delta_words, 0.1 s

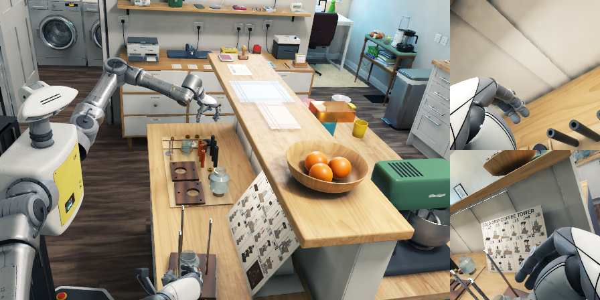R -57 798 721, -27 50 82, 95 0 31, 19, tips 16 33 134, 25 69 135, 6 68 135, -11 69 131. L -17 855 1744, -12 98 17, -86 -1 -52, 75, tips 11 -5 134, 26 -96 135, 7 -96 135, -11 -44 71. Base. Camera 1888, 4 50 86, 100 -8 0

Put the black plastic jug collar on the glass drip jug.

R open 1t500500500i500500500m500500500r500500500 L right 3 down 18 away 53 tipaway 0 open 1t500500500i500501500m500500500r500500499 B500500500
